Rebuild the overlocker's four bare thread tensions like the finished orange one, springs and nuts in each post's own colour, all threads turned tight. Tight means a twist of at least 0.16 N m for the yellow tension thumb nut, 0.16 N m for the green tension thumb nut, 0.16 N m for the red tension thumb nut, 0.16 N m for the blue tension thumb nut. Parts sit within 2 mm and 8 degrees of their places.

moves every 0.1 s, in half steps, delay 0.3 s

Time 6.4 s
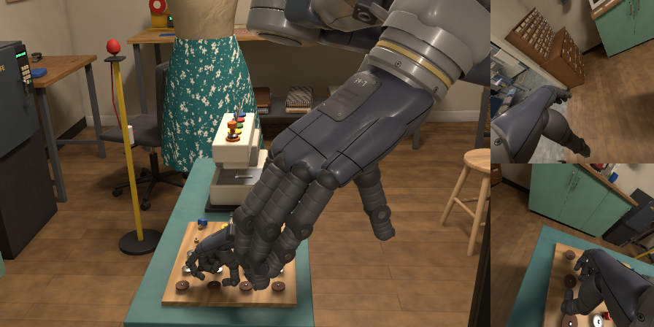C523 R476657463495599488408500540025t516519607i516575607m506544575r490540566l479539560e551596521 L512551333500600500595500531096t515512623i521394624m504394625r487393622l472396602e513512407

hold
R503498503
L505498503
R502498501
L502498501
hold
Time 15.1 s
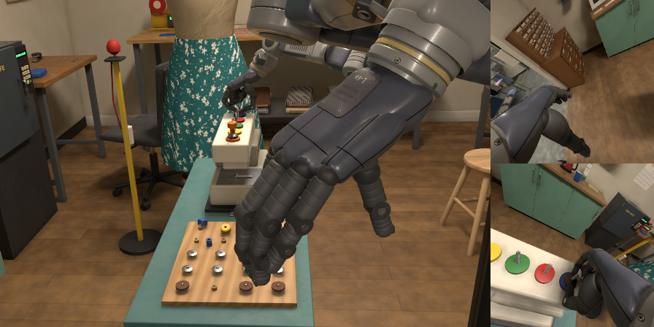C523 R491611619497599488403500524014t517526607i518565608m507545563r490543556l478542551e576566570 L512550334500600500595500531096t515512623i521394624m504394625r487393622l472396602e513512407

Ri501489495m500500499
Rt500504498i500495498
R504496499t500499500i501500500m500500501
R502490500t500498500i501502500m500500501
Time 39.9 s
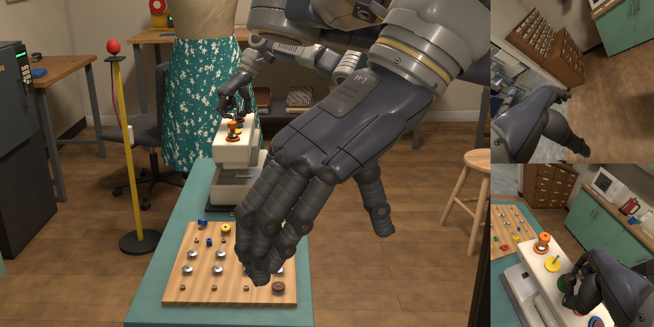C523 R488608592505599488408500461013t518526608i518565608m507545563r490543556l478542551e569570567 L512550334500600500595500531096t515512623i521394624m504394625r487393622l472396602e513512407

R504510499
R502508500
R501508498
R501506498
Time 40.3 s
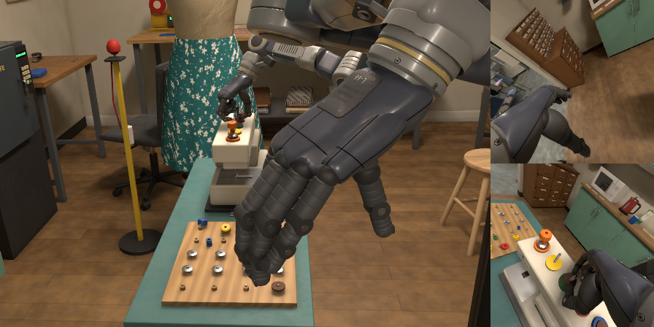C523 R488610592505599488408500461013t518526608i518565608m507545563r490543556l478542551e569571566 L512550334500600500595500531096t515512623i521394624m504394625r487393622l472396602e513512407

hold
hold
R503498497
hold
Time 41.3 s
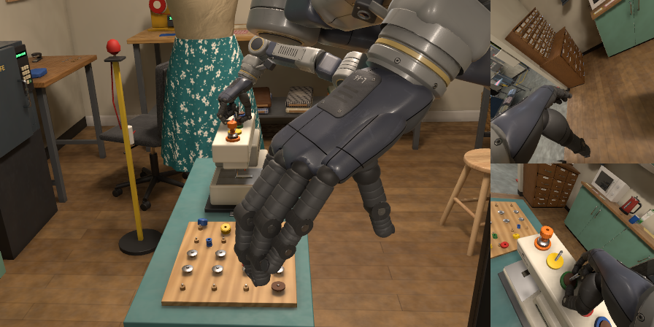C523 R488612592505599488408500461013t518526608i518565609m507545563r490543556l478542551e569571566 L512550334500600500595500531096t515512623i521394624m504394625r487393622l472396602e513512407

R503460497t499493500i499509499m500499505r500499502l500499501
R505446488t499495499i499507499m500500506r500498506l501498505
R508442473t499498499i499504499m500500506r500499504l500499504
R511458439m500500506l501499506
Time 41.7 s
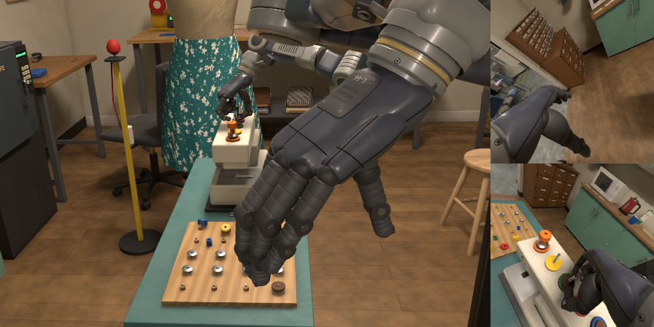C523 R488606592505599488408500461022t517521608i517571608m507544565r490542557l478542551e569569568 L512550334500600500595500531096t515512623i521394624m504394625r487393622l472396602e513512407

R518482407r501498503
R520494392m500499503r501498504l501499503e534546471
R520496392r500499503e530542470
R520498392l500500501e523540467
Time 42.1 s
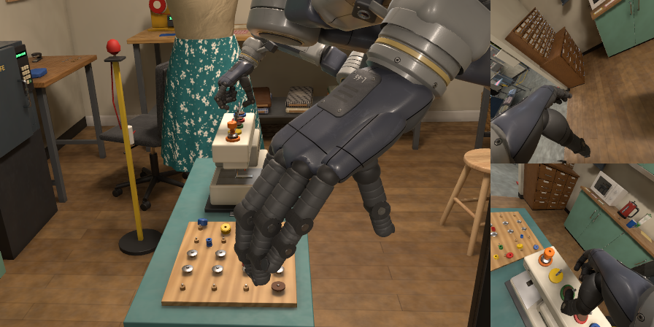C523 R490598577505599488408500461025t516519607i516575608m507544573r490540563l479539558e574574566 L512550334500600500595500531096t515512623i521394624m504394625r487393622l472396602e513512407

R520500392r500501501e518540465
R521504394r500501501e515540463
R521510394e513540460
R521516394r500500501e511538454
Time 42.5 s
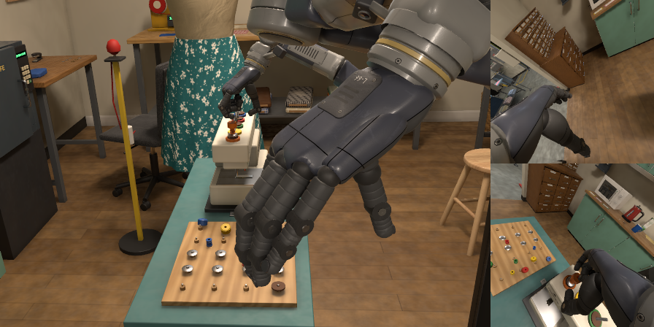C523 R494598556505599488408500461025t516519607i516575608m507543574r490540565l478539559e580583558 L512550334500600500595500531096t515512623i521394624m504394625r487393622l472396602e513512407

R521522394e512538450
R520530398e512538443
R518536401e514540434
R519542402e516540426
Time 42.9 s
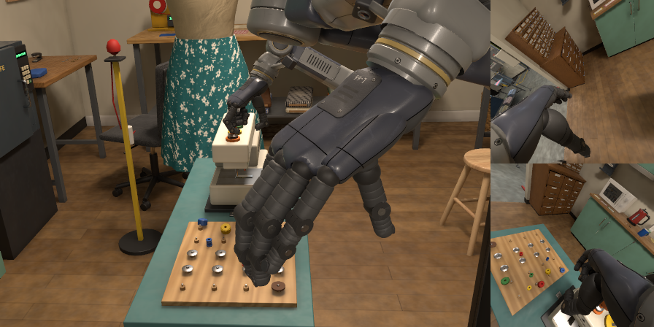C523 R498602533505599488408500461025t516519607i516575608m507543574r490540566l478539559e583592548 L512550334500600500595500531096t515512623i521394624m504394625r487393622l472396602e513512407

R520546406e520538415
R517542419
R514538433
R510536442e516516407
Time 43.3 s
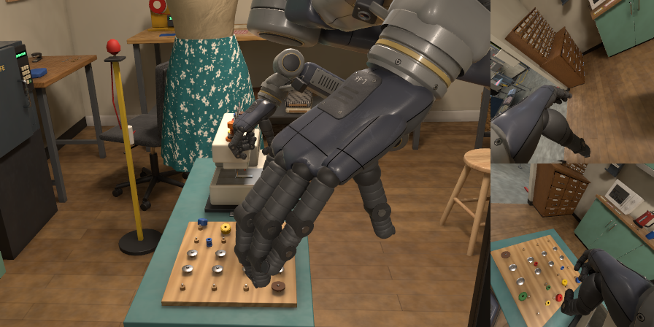C523 R501611512505599488408500461025t516519607i516575608m507543574r490540566l478539559e587601531 L512551333500600500595500531096t515512623i521394624m504394625r487393622l472396602e513512407

R505526453502500501500e521494511
R508522465e526476595
R514524472500498498500e520478579
R512522474e510486541
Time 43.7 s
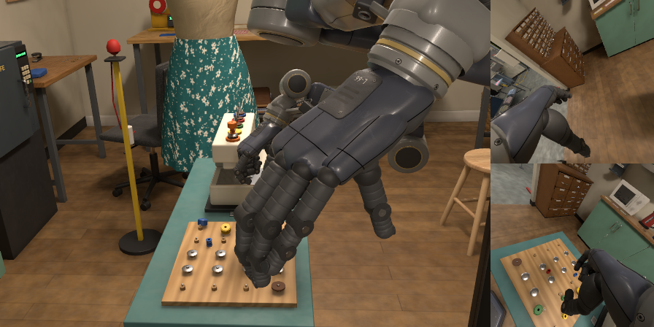C523 R502618499504599489408500461025t516519607i516575608m507543574r490540566l478539559e591604519 L512551333500600500595500531096t515512623i521394624m504394625r487393622l472396602e513512407

R509522471498500500500e507490527
R508526465e503490530
R511542444e494484541
R514558424e482482544
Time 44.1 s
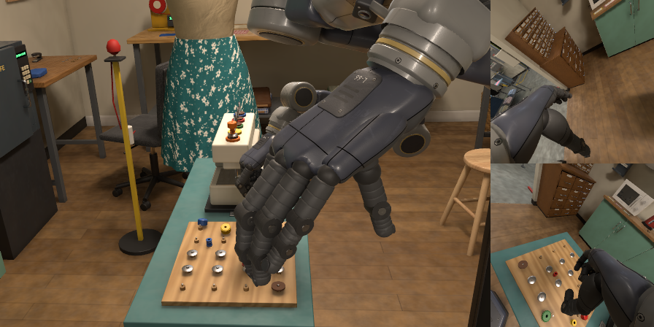C523 R505623493505599488408500460025t516519607i516575608m507543574r490540566l478539559e594600531 L512550334500600500595500531096t515512623i521394624m504394625r487393622l472396602e513512407

R516564417e470486535
R518566417e459494519
R517568419e459504500
R516568424e470512479
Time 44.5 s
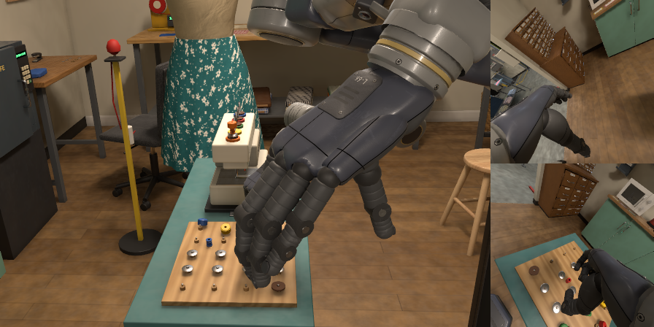C523 R507635478505599489408500460025t516519607i516575608m507543574r490540566l478539559e591597539 L512550333500600500595500531096t515512623i521394624m504394625r487393622l472396602e513512407

R512564443e476510479
R508556467e484506487
R505542486e494504491
R502528500
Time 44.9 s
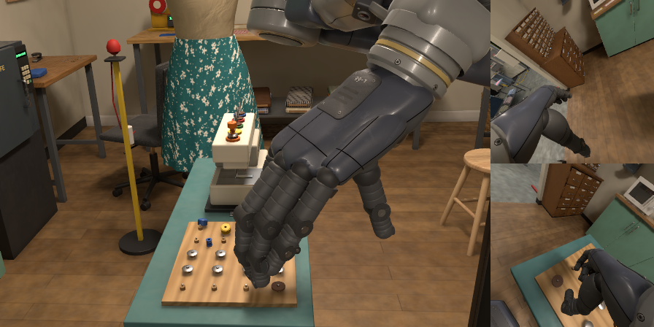C523 R510650462505599488408500460025t516519607i516575608m507543574r490540566l479539559e584598537 L512551333500600500595500531096t515512623i521394624m504394625r487393622l472396602e513512407

R501514504
hold
hold
R502498500
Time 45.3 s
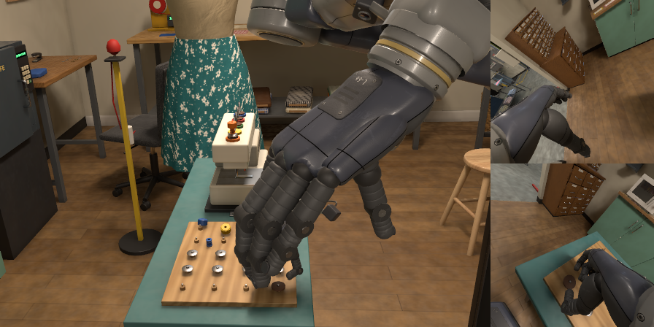C523 R510657460505599488408500460025t516519607i516575608m507543574r490540566l479539559e583599536 L512551333500600500595500531096t515512623i521394624m504394625r487393622l472396602e513512407

hold
R502500501t501505500i501495500
R502510501
R502516501i501495500
R502510501i500495500
Ri500495500
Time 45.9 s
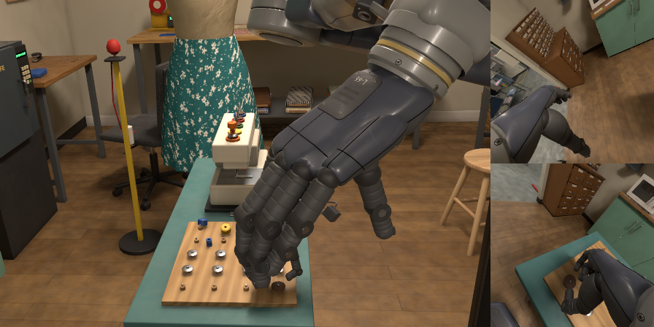C523 R510658460505599488408500460020t517522607i517571608m507543574r490540566l479539559e583599536 L512551333500600500595500531096t515512623i521394624m504394625r487393622l472396602e513512407

Rt500502500i500495500
Rt500504500i500495500
Rt500504500i500495500
Rt500500499i500499499
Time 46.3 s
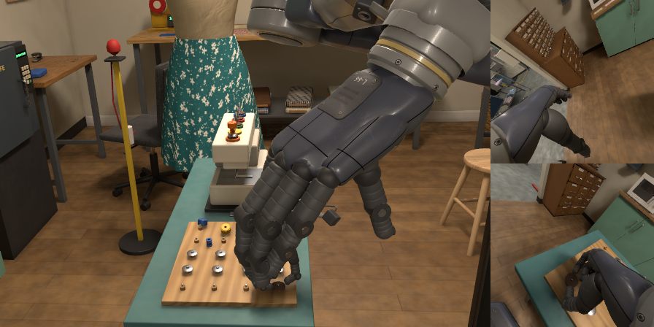C523 R510659460505599488408500460015t517524607i517565608m507543574r490540566l479539559e583599536 L512551333500600500595500531096t515512623i521394624m504394625r487393622l472396602e513512407

Rt500504498i501496498m500500499r500500499l500500499
Rt501507497i502492496m500500497r500500497l501500497
R502496500t501509497i502490496
R502488500m500500497r500500497l501501497
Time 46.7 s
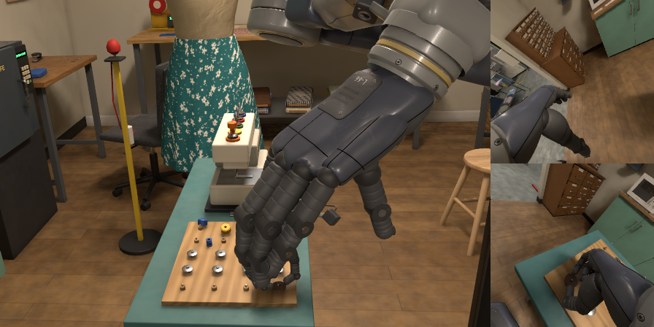C523 R510659461505599488408500460013t517526606i518565608m507543574r490540566l478539559e583599536 L512551333500600500595500531096t515512623i521394624m504394625r487393622l472396602e513512407

R502476500t500510496i502489495m500500497r500500497
R500464502m500500497r500500497l500500498
R500452516m500500497r500500497l500500498
R496442532
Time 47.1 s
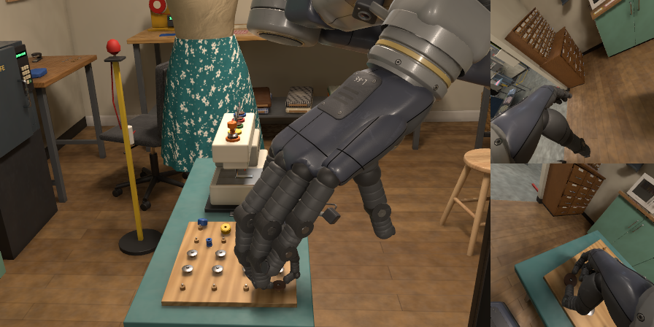C523 R510656460505599488408500460013t518526607i518565609m507543570r490540562l479540556e583598537 L512551333500600500595500531096t515512623i521394624m504394625r487393622l472396602e513512407

R491436554m500500497r500501497l500501498e500478539
R488434573e503470551
R486436582
R486438582m500501498r499501499l500501498
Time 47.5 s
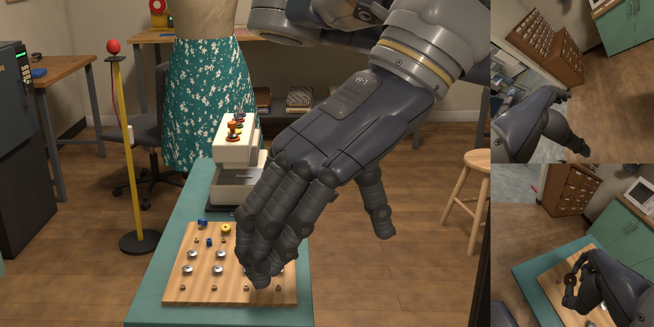C523 R509645467505599488408500461013t518527607i519565609m507543566r491540559l479540553e583595543 L512551333500600500595500531096t515512623i521394624m504394625r487393622l472396602e513512407

R484440583500498498500
R484442584
R484442584m500501499r500501499
R486442584
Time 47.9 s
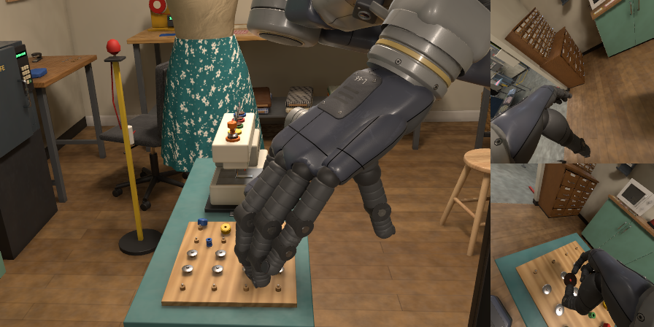C523 R505631485505599488408500460013t518527607i519565609m507544564r490541557l478542551e583585556 L512550333500600500595500531096t515512623i521394624m504394625r487393622l472396602e513512407

R487444586500498500500
R485446586
R483446587
R483448587
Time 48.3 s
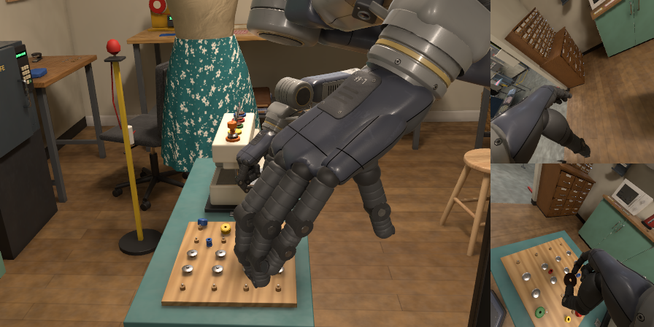C523 R502618504506599488409500459013t518527607i519565609m507545563r490542556l478542551e586573567 L512550334500600500595500531096t515512623i521394624m504394625r487393622l472396602e513512407

R483452589500498500500
R484454591
R484458591
R484462593e499470513
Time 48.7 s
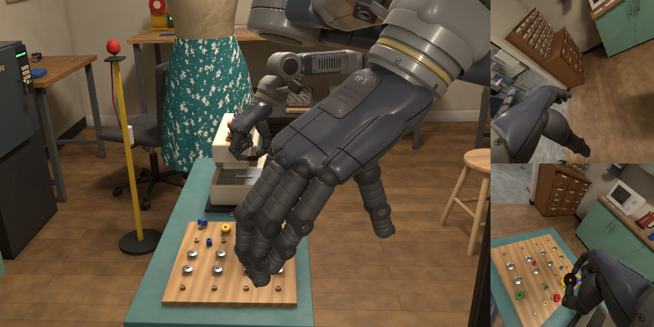C523 R498607524505599488409500458013t518527607i519565609m507545563r490542556l478542551e589563573 L512550334500600500595500531096t515512623i521394624m504394625r487393622l472396602e513512407

R483466595500498500500e493470512
R483472597
R481482598
R481492598
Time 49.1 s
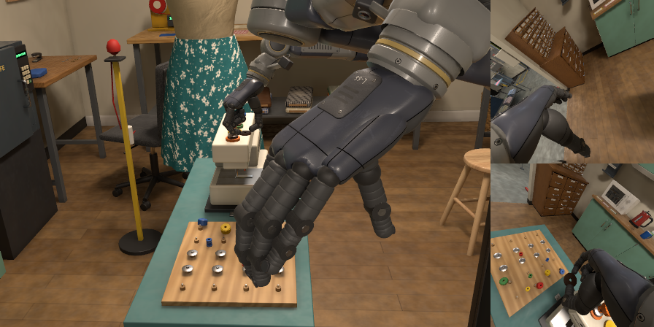C523 R493598547505599488410500457013t518527607i519565609m507545563r490542556l478542551e589556575 L512550334500600500595500531096t515512623i521394624m504394625r487393622l472396602e513512407

R482498599e470486505
R483502595e467482506
R488508575
R492516549
